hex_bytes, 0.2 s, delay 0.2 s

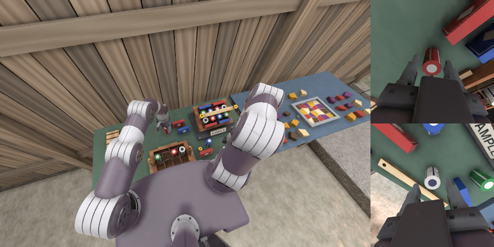R 264 817 316, 0 100 1, 33 -1 94, 57. L -142 852 477, 0 100 -1, 82 0 -57, 57. Base. Camera 908, 0 85 52, 100 0 0

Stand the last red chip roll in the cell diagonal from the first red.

8008008008008008006397FF7FD806800800800AAB800800800
